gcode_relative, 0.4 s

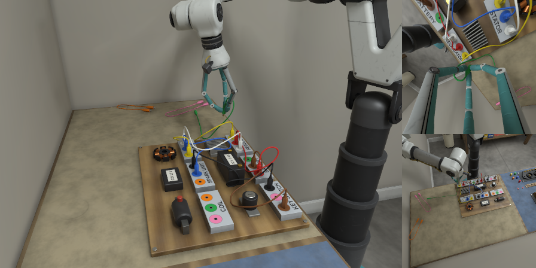R 244 -342 120, -23 0 -97, 16 -99 -4, 7, tips 0 -10 198, 9 5 199, -8 5 200. Base. Camera 785 384 474, -48 -76 -44, -85 53 0

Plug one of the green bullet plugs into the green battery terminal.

G91 G1 X7.1 Y41.5 Z-1.5 A0.3 B3.2 C26.2 S0.0
